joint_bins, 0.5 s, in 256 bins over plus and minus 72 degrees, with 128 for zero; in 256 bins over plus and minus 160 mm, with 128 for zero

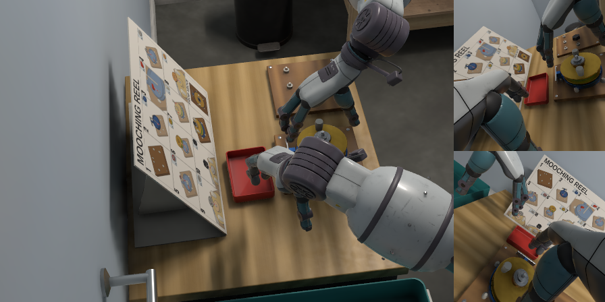R joints 141 -3 -88 98 69 -79 76, 606 361 118, 0 0 -100, 88 47 0, 119, tips 22 -14 152, 33 127 155, 9 124 155. L joints 3 89 49 100 110 -73 -29, 633 565 122, 0 0 -100, -78 63 0, 119, tips 21 14 152, 30 -129 154, 5 -130 154. Torso joints 271. Camera 399 1415 1311, 24 -60 -76, -95 -30 -6

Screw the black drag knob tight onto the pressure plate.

127 131 129 130 128 130 123 244 127 132 129 128 122 129 128 123 128 128 128 128 128 128 128 128 255 128 128 128 128 128 128 128 128 128 128
